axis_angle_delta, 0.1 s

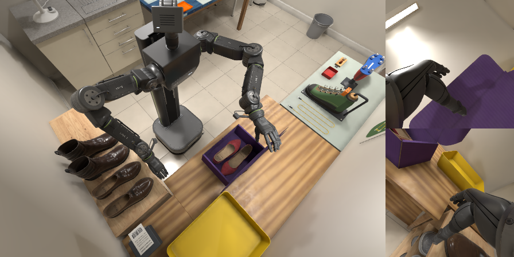R 395 -437 132, 0 0 -100, 100 0 0, 81, tips 13 -10 103, 18 89 104, 3 90 105, -11 90 102, -24 88 86. L 704 -74 402, 63 -28 -72, -66 29 -69, 81, tips 13 11 103, 17 -88 105, 3 -90 106, -11 -90 102, -24 -88 85. Base. Camera 660 -476 1086, -29 32 -90, 71 71 2

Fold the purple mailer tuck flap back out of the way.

right position: -0.1 0.0 0.0; rotation: 0.76 -0.65 0.06 0.1
left position: 0.2 0.0 -0.4; rotation: -0.08 -0.96 -0.28 1.2; thumb: 0.0 0.0 0.0; index: 0.0 0.0 0.0; middle: 0.0 0.0 0.0; ring: 0.0 0.0 0.0; little: 0.0 0.0 0.0
base: 0.0 0.0 0.0
